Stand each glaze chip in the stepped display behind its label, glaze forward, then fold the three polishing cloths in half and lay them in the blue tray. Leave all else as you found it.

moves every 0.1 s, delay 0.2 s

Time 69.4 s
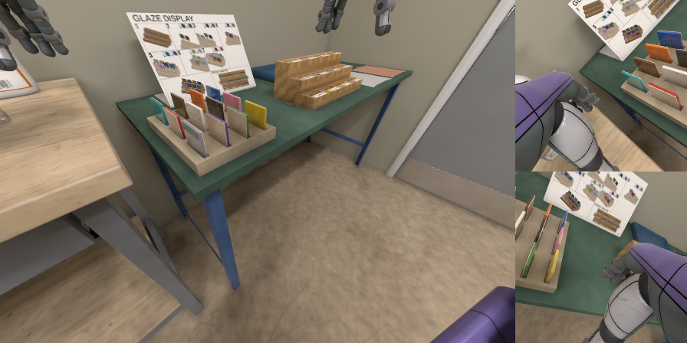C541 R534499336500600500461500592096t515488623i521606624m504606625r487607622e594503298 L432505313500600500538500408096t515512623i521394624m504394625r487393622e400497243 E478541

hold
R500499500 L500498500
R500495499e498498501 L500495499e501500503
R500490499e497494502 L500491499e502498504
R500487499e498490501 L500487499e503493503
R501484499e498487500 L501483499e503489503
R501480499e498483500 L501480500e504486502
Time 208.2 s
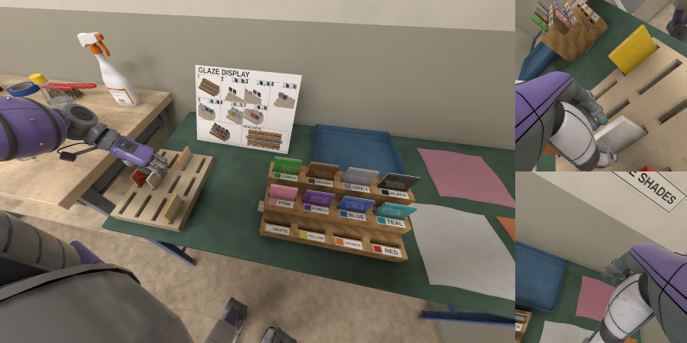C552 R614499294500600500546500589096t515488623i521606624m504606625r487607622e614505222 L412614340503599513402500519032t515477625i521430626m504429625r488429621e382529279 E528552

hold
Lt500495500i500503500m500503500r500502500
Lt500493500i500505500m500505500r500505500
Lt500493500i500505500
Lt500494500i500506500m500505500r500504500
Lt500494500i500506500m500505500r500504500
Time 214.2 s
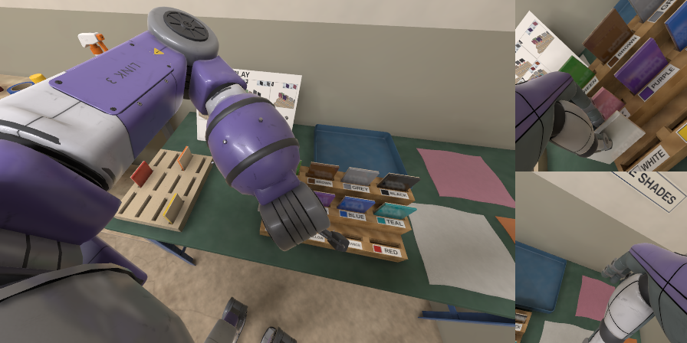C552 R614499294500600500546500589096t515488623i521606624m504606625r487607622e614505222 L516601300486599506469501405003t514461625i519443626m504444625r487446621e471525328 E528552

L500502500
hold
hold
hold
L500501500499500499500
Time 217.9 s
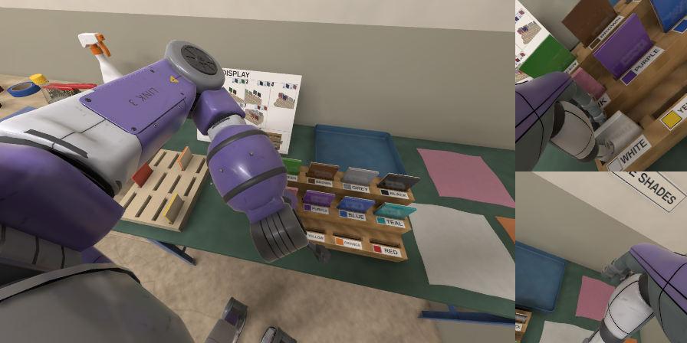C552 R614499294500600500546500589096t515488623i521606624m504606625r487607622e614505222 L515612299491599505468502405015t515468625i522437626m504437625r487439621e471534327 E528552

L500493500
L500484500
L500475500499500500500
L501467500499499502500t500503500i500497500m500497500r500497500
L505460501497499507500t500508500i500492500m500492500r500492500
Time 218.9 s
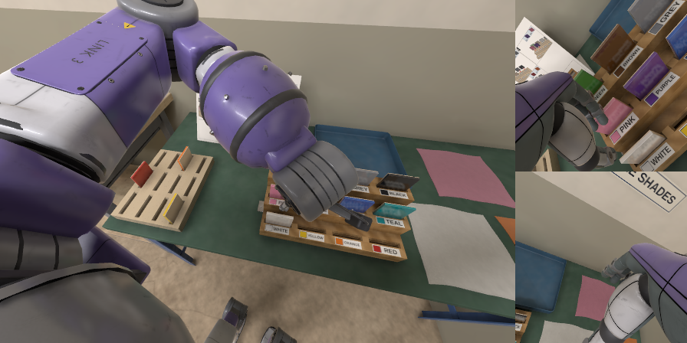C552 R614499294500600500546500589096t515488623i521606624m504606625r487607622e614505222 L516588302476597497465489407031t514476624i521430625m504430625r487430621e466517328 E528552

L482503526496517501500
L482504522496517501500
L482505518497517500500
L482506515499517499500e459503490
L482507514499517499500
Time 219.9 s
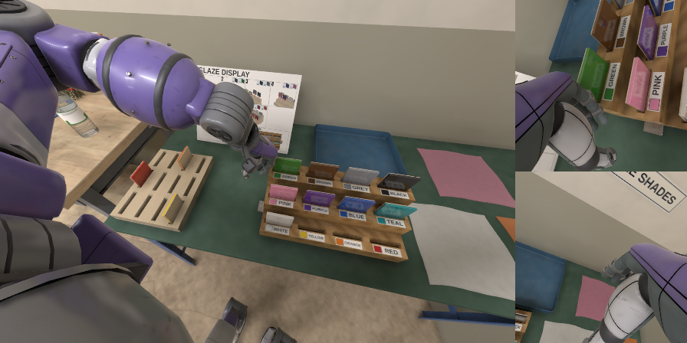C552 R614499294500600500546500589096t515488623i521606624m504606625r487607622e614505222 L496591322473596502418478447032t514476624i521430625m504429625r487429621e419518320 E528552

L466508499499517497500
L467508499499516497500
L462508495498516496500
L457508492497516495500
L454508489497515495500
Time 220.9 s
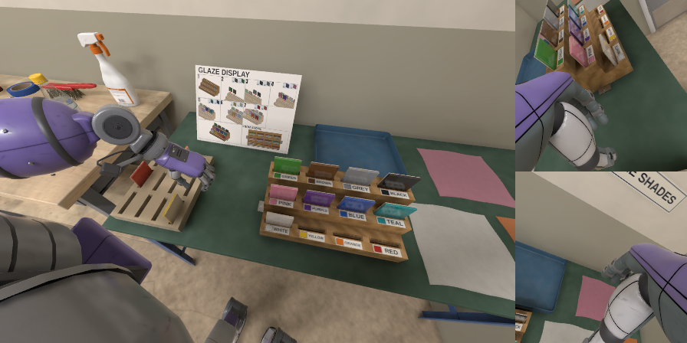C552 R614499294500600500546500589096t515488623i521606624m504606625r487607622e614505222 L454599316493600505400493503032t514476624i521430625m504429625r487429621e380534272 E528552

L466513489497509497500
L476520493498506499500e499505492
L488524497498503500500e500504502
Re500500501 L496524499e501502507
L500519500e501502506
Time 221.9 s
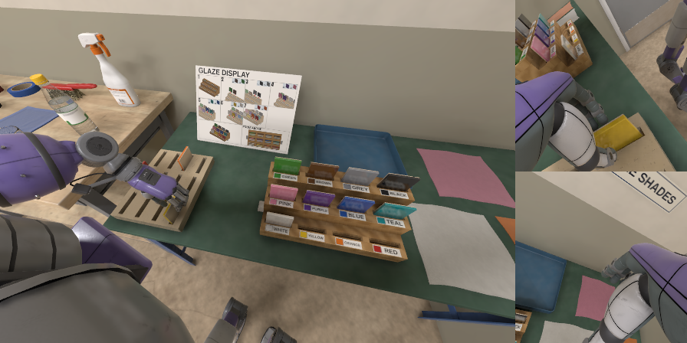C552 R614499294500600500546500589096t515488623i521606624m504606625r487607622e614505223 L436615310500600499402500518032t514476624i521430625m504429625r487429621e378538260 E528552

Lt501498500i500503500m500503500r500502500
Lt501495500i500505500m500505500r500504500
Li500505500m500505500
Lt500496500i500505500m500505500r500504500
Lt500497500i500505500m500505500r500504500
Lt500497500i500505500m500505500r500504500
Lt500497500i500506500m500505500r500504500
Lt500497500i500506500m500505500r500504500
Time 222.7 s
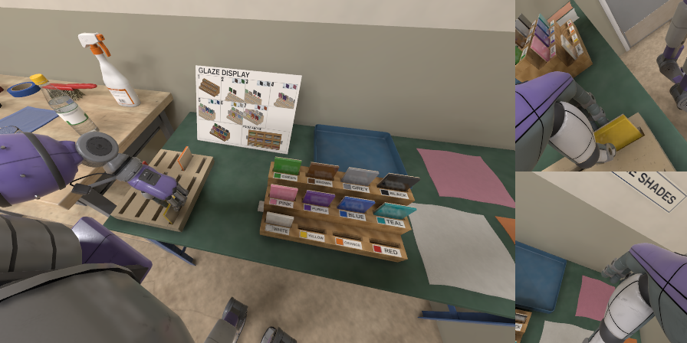C552 R614499294500600500546500589096t515488623i521606624m504606625r487607622e614505223 L436615310500600499402500518019t515471624i521437626m504437625r487435621e378538260 E528552

Lt500497500i500506500m500505500r500504500
Lt500496500i500506500m500505500r500504500
Li500506500m500506500r500504500
Lt499500500i500502499m500503500r500505500
Lt500492497i499505497m500502498r500509500
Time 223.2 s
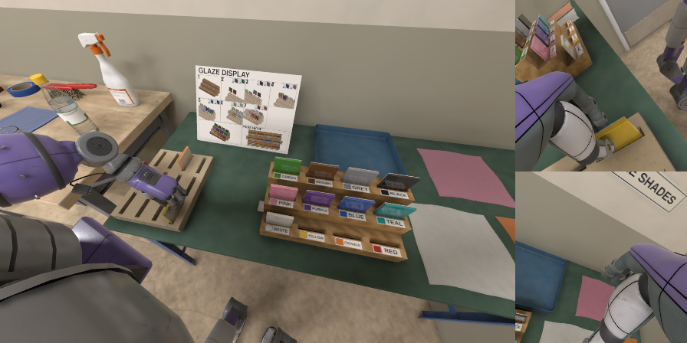C552 R614499294500600500546500589096t515488623i521606624m504606625r487607622e614505223 L436615310500600499402500518007t516467624i521445626m504444626r487441621e378538260 E528552

Lt501484494i499509495m501503497
Lt502478492i499512494m501504497
Lr501504498
Lm500504498r501505498
hold
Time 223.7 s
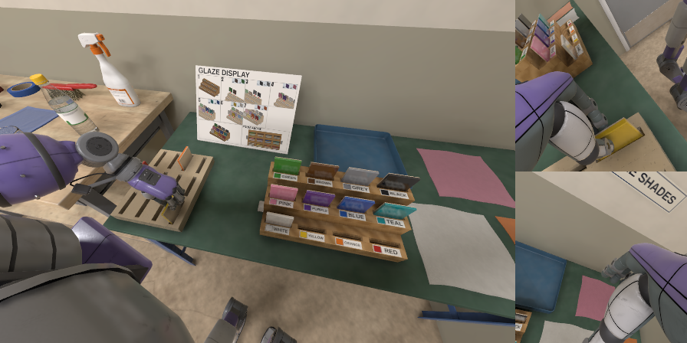C552 R614499294500600500546500589096t515488623i521606624m504606625r487607622e614505223 L436615310500600500402500519004t515466624i521447625m504446625r487447622e378538260 E528552

Lr501505498
L500499500
L500493500500500500500
L500484500
L500474500
L500467500
L502461501500499500500e500500491
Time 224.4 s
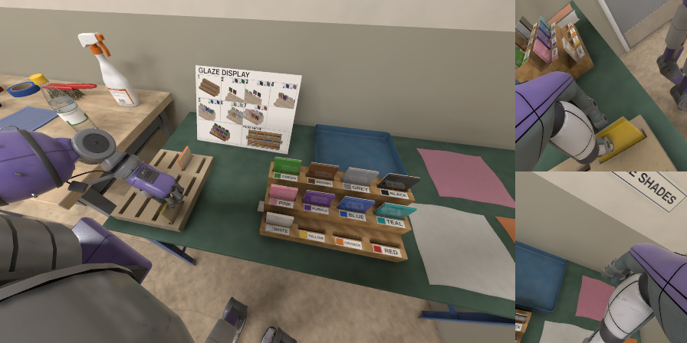C552 R614499294500600500546500589096t515488623i521606624m504606625r487607622e614505222 L436612310500600500402500519003t515465624i521447625m504446625r487447622e378538259 E528552

L508459502500498500500
L523470506500494501500
L538482510499490501500
L544488511499488501500
L545489511500488501500
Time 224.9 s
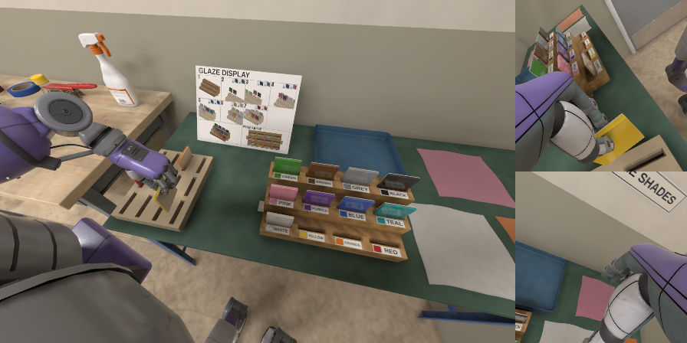C552 R614499294500600500546500589096t515488623i521606624m504606625r487607622e614506223 L441592311499600500401499514003t516464624i521446626m504447625r487449622e378536257 E528552

L545489511500488500500e508494535
L546489510500487500500e512495537
L546489509500487500500
L546489510500488500500
L547490509499488500500
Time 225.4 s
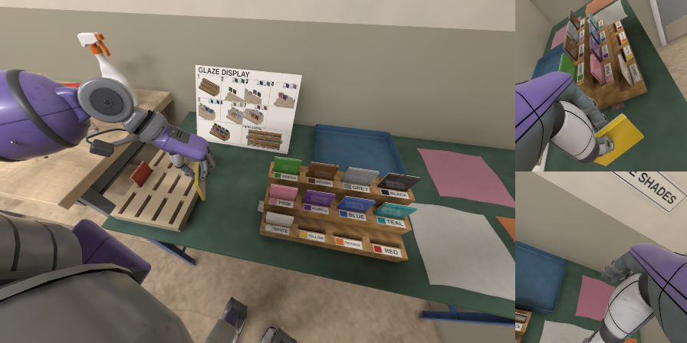C552 R614499294500600500546500589096t515488623i521606624m504606625r487607622e614505223 L465586317497600498400497491003t516464624i521446626m504447625r487449622e382532277 E528552

L547490507500487500500
L546491503500486500500i499514494m500503499r501504498
L546491500500485500500
L546491500500485500500e543484540
L546492498499485500500e547483537
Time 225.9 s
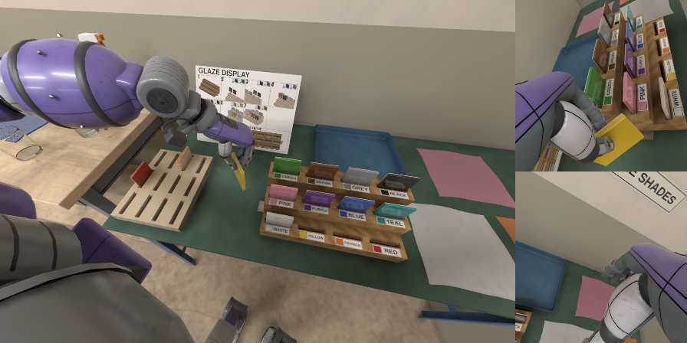C552 R614499294500600500546500589096t515488623i521606624m504606625r487607622e614505223 L491581321496600497405495468003t516464624i521446626m504447625r487449622e396525302 E528552

L542494492500484499500e548488531
L539495486501483498500e551491526
L536497482500483499500e552492523
L534498481500483499500e556493519
L531503479501482499500e557497516
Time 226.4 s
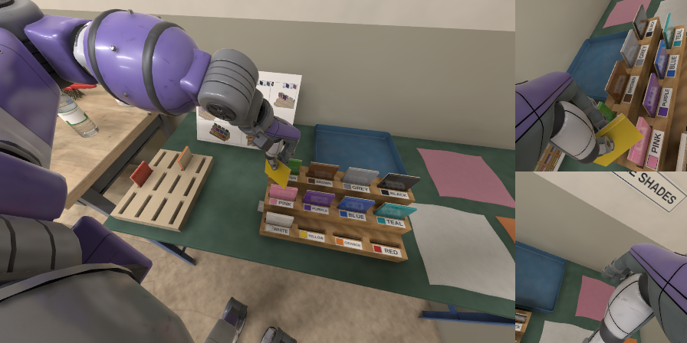C552 R614499294500600500546500589096t515488623i521606624m504606625r487607622e614505223 L515577318497600496419495442003t516464624i520446626m504447625r488450621e422518321 E528552

L528505477501483498500e560499509
L525509473501483499500
L521513472502483499500
L519519473502484499500
L516524478502485500500t500481493m500502499
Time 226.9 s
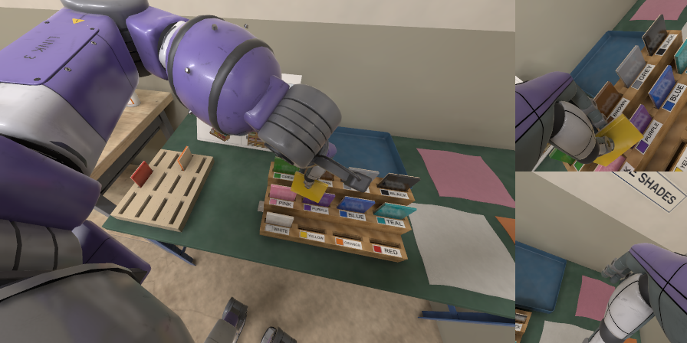C552 R614499294500600500546500589096t515488623i521606624m504606625r487607622e614505223 L531579305500600497442497419003t516464624i520446626m504447625r488450621e455517328 E528552

L511531486502488500500e539521492
L507536494501491500500e525523493
L504534498501493500500e516522495
L502528499501495500500e511520496
L501521499e506514497
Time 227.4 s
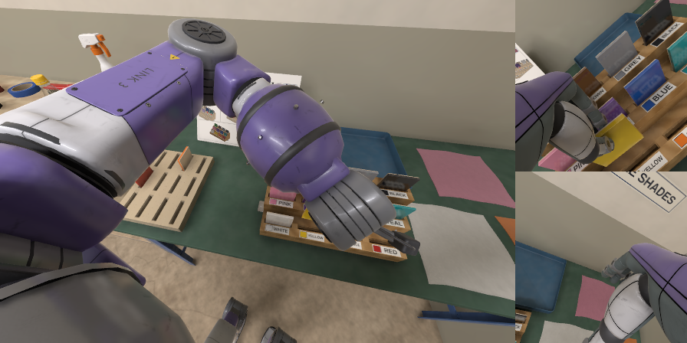C552 R614499294500600500546500589096t515488623i521606624m504606625r487607622e614506223 L539594296501600501464501407003t516464624i520446626m504447625r488450621e480528325 E528552

L500516499
L500508500500500500500
hold
hold
hold
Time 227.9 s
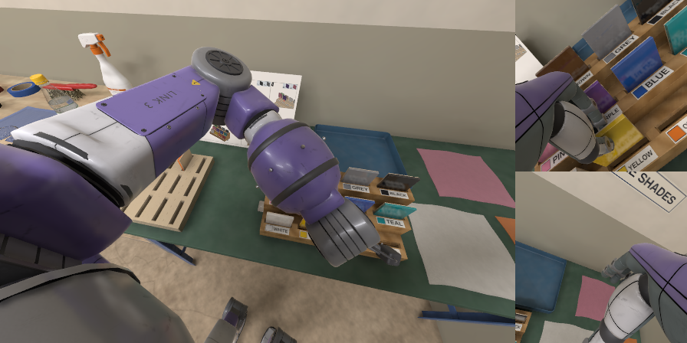C552 R614499294500600500546500589096t515488623i521606624m504606625r487607622e614505223 L540605295501600502468502405003t516464624i520446626m504447625r488450621e483535324 E528552

L500500500
L500502501499500500500
L500504501498500500500t499481493
L500504501498500499500
L501504501
L500504500
L500505500
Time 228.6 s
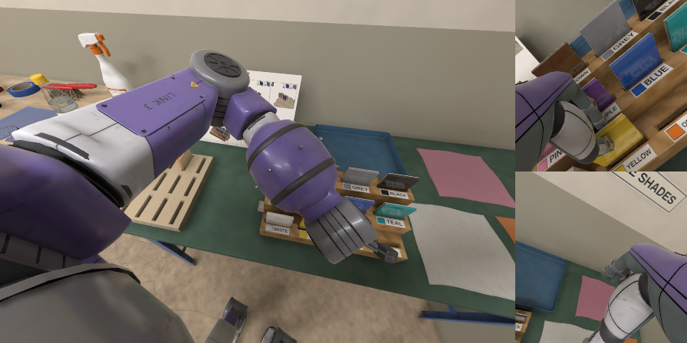C552 R614499294500600500546500589096t515488623i521606624m504606625r487607622e614505223 L540606296501600500468500405003t516464624i520446626m504447625r488450621e482536324 E528552

L500505500
L500505500
L500505500
L500505500
L500505500
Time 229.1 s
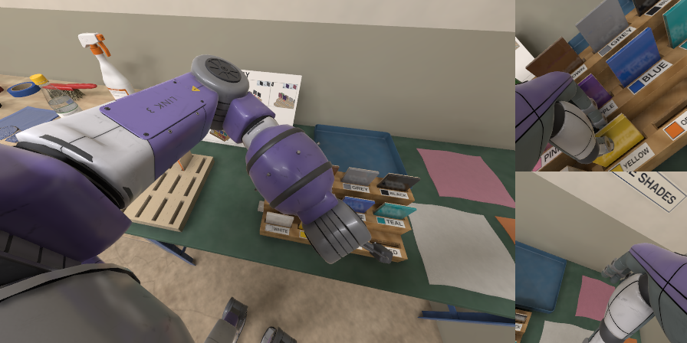C552 R614499294500600500546500589096t515488623i521606624m504606625r487607622e614505223 L540609296501600499468500405003t516464624i520446626m504447625r488450621e482538324 E528552

L500505500
L500505500
L500505500
L500505500
L500504500t498481493m500501500
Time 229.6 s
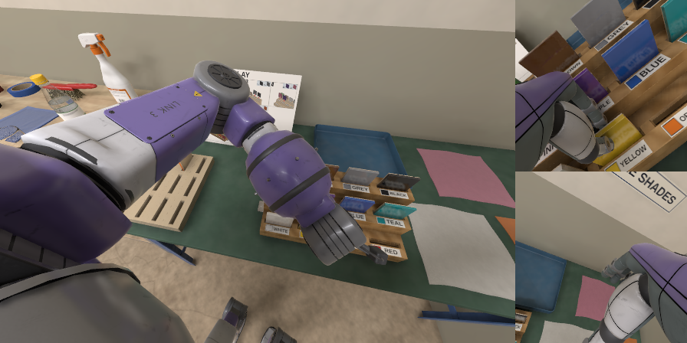C552 R614499294500600500546500589096t515488623i521606624m504606625r487607622e614505223 L540612296501600499468500405003t516464624i520446626m504447625r488450621e482540324 E528552

hold
L500500500
hold
hold
hold
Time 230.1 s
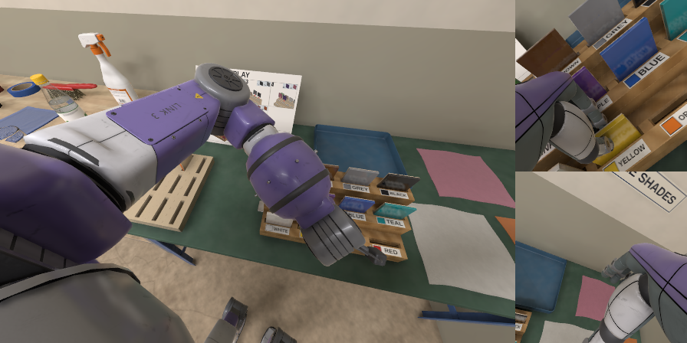C552 R614499294500600500546500589096t515488623i521606624m504606625r487607622e614506223 L540613296501600499468500405003t515464624i520446626m504447625r488450621e482540323 E528552

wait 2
L500500499t499486495i500511496r500503499
L499500498t500495499i500504499m500501500r500501500
L499499497t500501500i500499500m500499500r500499500
L500499497t500501500i499499500r500499500
L500499498t499501500i499498500m500498500r500498500
Lt500502500i500498500m500497500r500497500
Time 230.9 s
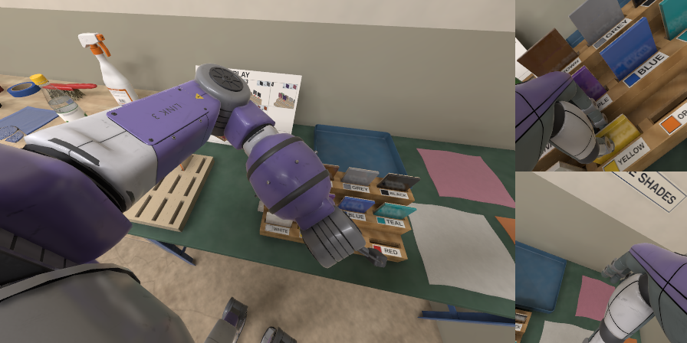C552 R614499294500600500546500589096t515488623i521606624m504606625r487607622e614505223 L540613295501600499468500405005t516466624i521445626m504446626r487449622e482540323 E528552

L500499500t500505500i500494499m500493500r500494500
Lt500503500i501494499r500492500
Lt500501500i501496499r500492500
Lt499499500
Lm500498500
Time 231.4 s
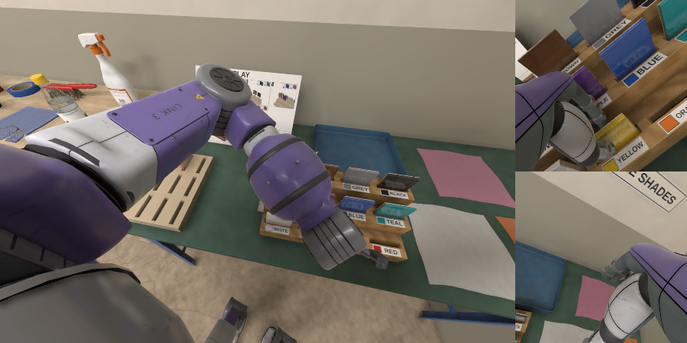C552 R614499294500600500546500589096t515488623i521606624m504606625r487607622e614505223 L540612294501600499468500405015t516470624i520439625m504440625r487443622e483540323 E528552

L500499500m501498500
L500492500m501497500
L500484500
L499476500m499500500
L496472501499498501500m499501500e497482503
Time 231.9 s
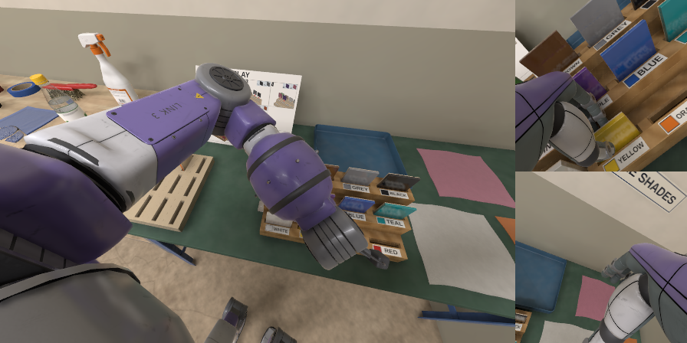C552 R614499294500600500546500589096t515488623i521606624m504606625r487607622e614505223 L540611294502600499468500405016t515469624i521438625m504438625r487437622e482540323 E528552

L486477502500492502500m500501500e495486504
L476486504500487502500t500503500i500496500m500497500r500496500e495488502
L471492504500484502500t500508500i500492500m500492500r500492500e497482502
L470494504501483503500e499476502
L470494505501483503500e499474500
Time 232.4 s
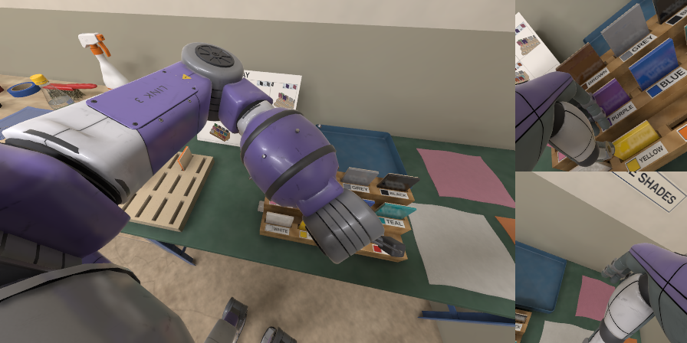C552 R614499294500600500546500589096t515488623i521606624m504606625r487607622e614506223 L534599295500600499479499402017t515469624i521437625m504437625r487437622e480532325 E528552

L471494505501484503500e498474500
L470495507500483503500e491485502
L470497510500483503500e485488504
L471498514500484503500e483486503
L471499516500483503500e477490505
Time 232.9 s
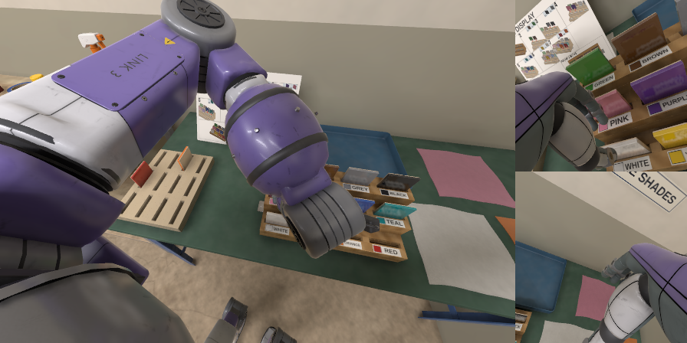C552 R614499294500600500546500589096t515488623i521606624m504606625r487607622e614505223 L517595298496600500511500401032t515477624i521430625m504430625r487430622e477520326 E528552

L471500517499483503500e472497505
L470500518499483502500e470499503
L467502519500483502500
L464503519500484502500
L462503521500485501500
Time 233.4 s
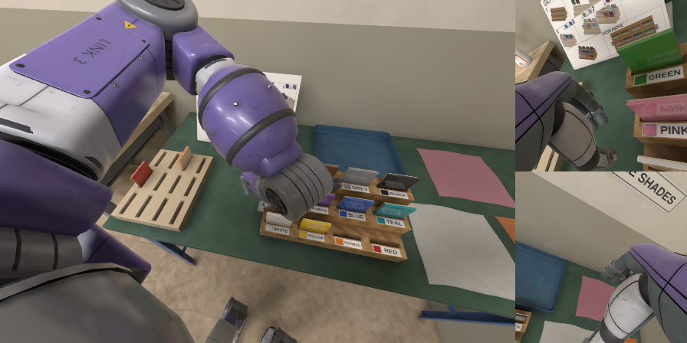C552 R614499294500600500546500589096t515488623i521606624m504606625r487607622e614506223 L500595307492600497542500409032t515477624i521430625m504430625r487430622e463516328 E528552

L460504522500485501500e453500496
L458504521500485501500e451505492
L457504520500486500500
L455504517500487500500
L456503515501489500500
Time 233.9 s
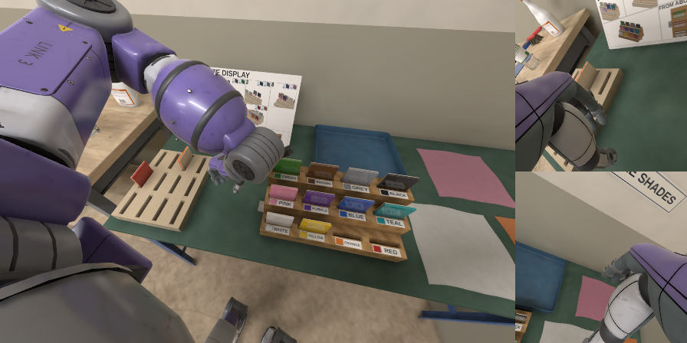C552 R614499294500600501546500589096t515488623i521606624m504606625r487607622e614506222 L479597318492599493567501426032t515477624i521430625m504430625r487429622e438518327 E528552

L456503515502490499500
L455503515502490499500
L455503514502490499500e454516466
L455503513502490500500e458518464
L453503513502490500500
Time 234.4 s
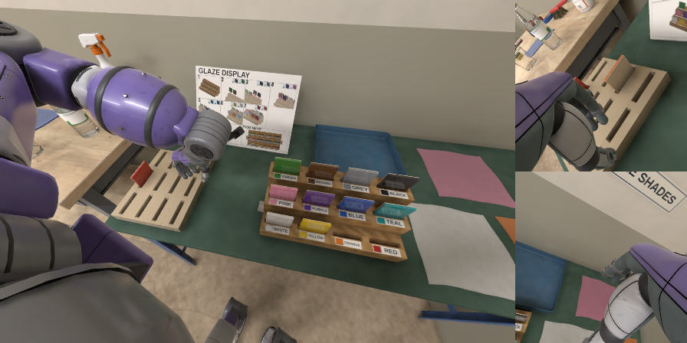C552 R614499294500600500546500589096t515488623i521606624m504606625r487607622e614506223 L454599327495600493582500442032t515477624i521430625m504430625r487429622e409522314 E528552

L454503513502490499500
L454503513502490499500
L455502512502491500500
L455503512502491500500
L455503513502490499500
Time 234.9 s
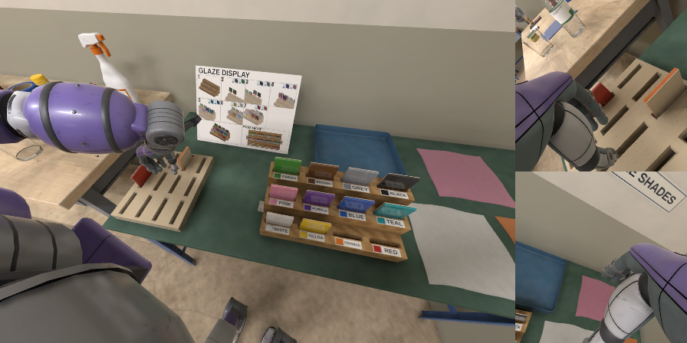C552 R614499294500600501546500589096t515488623i521606624m504606625r487607622e614506223 L429601334498600495591500459032t515477624i521430625m504430625r487429622e390530293 E528552

L455503512502490499500
L457504511503491500500
L468510509502493500500
L479518506501495500500
L489523503
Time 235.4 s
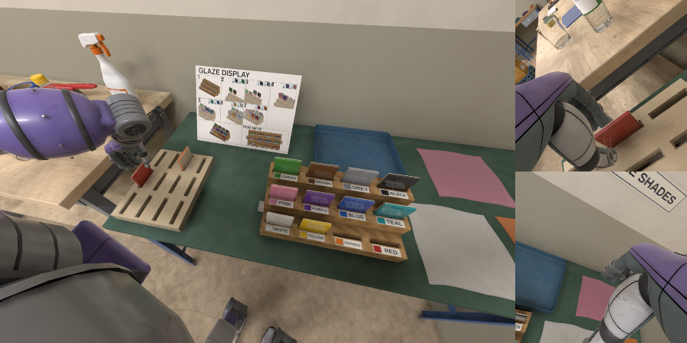C552 R614499294500600500546500589096t515488623i521606624m504606625r487607622e614506223 L404602341500600498597499476032t515477624i521430625m504430625r487429622e383532280 E528552

L497522501
L500518500501500500500
L501513500
L500507500
hold
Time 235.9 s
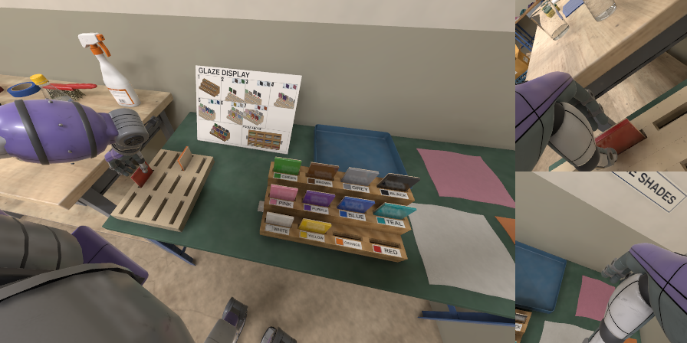C552 R614499294500600500546500589096t515488623i521606624m504606625r487607622e614506223 L398613343500600499598499481032t515477624i521430625m504430625r487429622e384532282 E528552

hold
hold
Lt500495500i500504500m500505500r500505500
hold
Li500504500m500505500r500505500
Lt500496500i500504500m500505500r500505500
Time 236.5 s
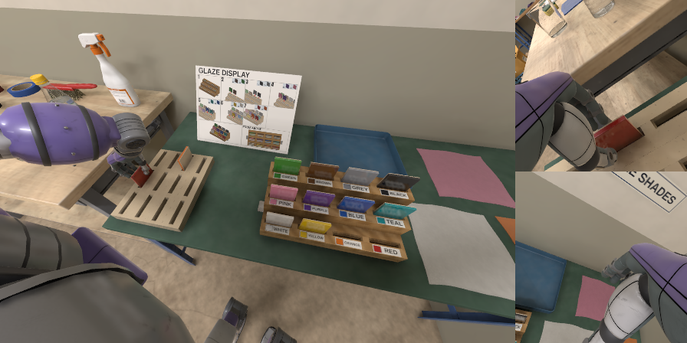C552 R614499294500600500546500589096t515488623i521606624m504606625r487607622e614506223 L398615343500600500598499481030t515476624i521431625m504430625r487430622e384532283 E528552

Lt500496500i500504500m500505500r500505500
Lt500496500i500504500m500505500r500505500
Lt500496500i500504500m500505500r500506500
Lt500496500i500504500m500505500r500506500
Lt500496500i500504500m500505500r500506500
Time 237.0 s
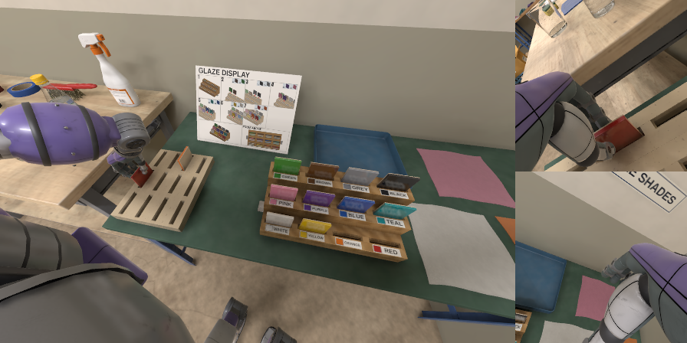C552 R614499294500600500546500589096t515488623i521606624m504606625r487607622e614506223 L398615343501600500598499481016t515469624i521437625m504439625r487439622e384532283 E528552

Lt500496500i500504500m500505500r500506500
Lt500498500i500504500m500505500
Lt500501500i500504500m501500500r501500499
Li500505500m500499499
Li500505500
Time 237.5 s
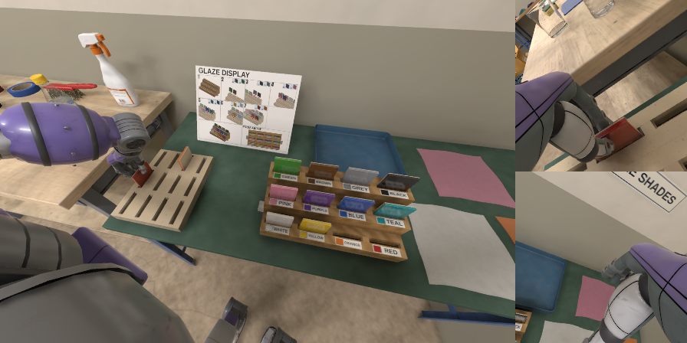C552 R614499294500600500546500589096t515488623i521606624m504606625r487607622e614506223 L398615343500600500598499481006t515466625i521443625m504445626r487446623e384532283 E528552

Lt500493498i500501499m500503499
Lt501484495i499505497m500505498r500501500
Lt502477492i499509495m501507498r500502499
Lt503478492i499511495m501507497
Lr500503499
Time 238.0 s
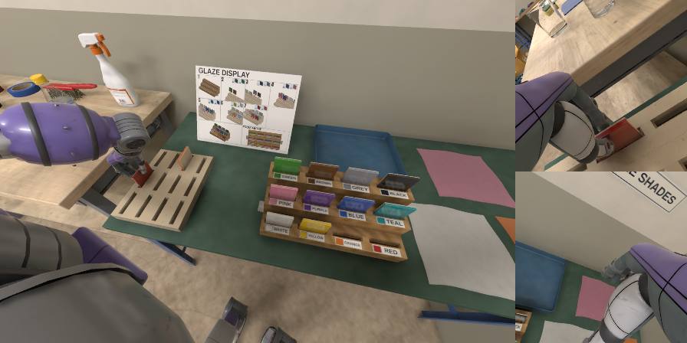C552 R614499294500600500546500589096t515488623i521606624m504606625r487607622e614506223 L398615343501600500598499481004t515465624i521446625m504446625r488445621e384532283 E528552

hold
hold
L501492500
L501484500
L500475500
L500467500
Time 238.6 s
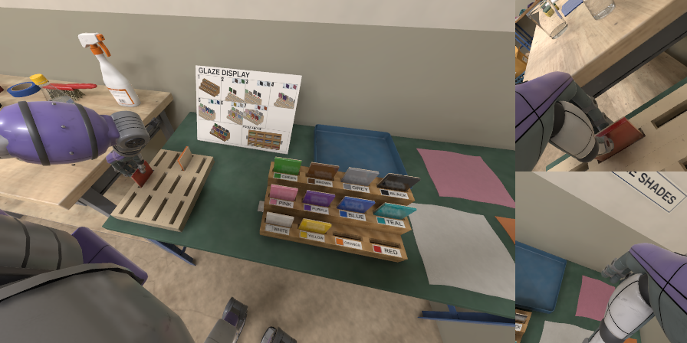C552 R614499294500600500546500589096t515488623i521606624m504606625r487607622e614506222 L398613343500600500598499480003t515464624i521446625m505446625r487446621e384532283 E528552

L502461500
L508460499500502500500
L524471497499506501500
L539485495499509501500t501480492i499512495m500507496
L546491495499511501500
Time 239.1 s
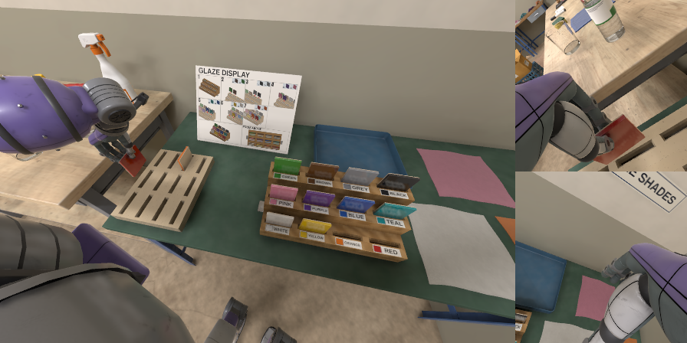C552 R614499294500600500546500589096t515488623i521606624m504606625r487607622e614506223 L401594342500600500598500478003t516463624i521445625m505446625r488447621e382531277 E528552

L547492495499512501500
L547493494498511500500
L546493494498511500500
L546492494499511500500
L546492493499512500500
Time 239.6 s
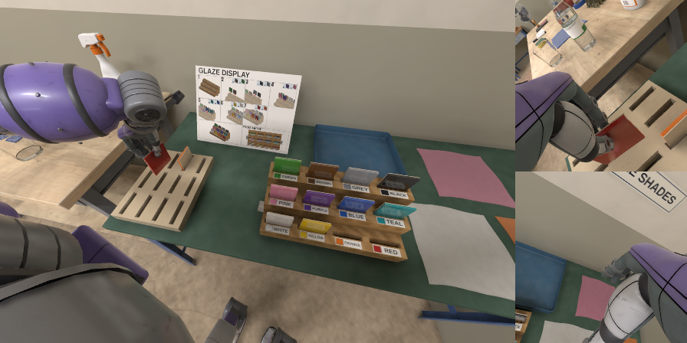C552 R614499294500600500546500589096t515488623i521606624m504606625r487607622e614506223 L426589339498600498591501458003t516463624i522445625m504446625r488447621e387529288 E528552

L547493492499512500500e525490533
L546493493499511501500t500481493r500502499e528489533
L545491493500512501500e531490531
L546493491499512500500e536489530
L547493491499512500500
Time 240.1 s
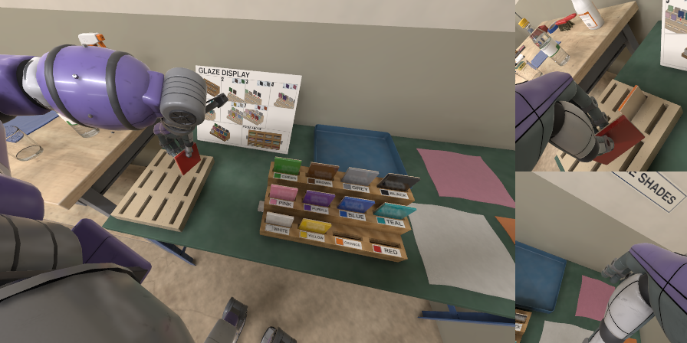C552 R614499294500600500546500589096t515488623i521606624m504606625r487607622e614506223 L452584335496600497579502439003t516464624i522445625m504447625r487447621e399525306 E528552

L547492490499513500500e541484526
L547492487500514500500e545474522
L545493485500514499500e545472517
L545493484500515499500e546474513
L543495484500515500500e546483510
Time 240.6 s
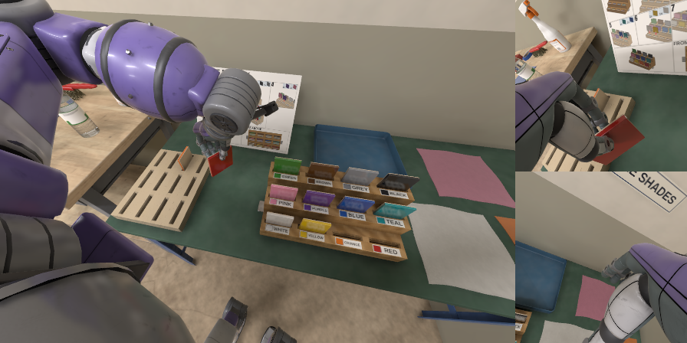C552 R614499294500600501546499589096t515488623i521606624m504606625r487607622e614506223 L477581329495600498562502421003t516464624i522446625m504447625r487447621e422517321 E528552

L544492485500514499500e545481506
L544494483500514499500e546480502
L542496482500514499500e544488500
L542498481500515499500e542495499
L543501479500515499500e542498499
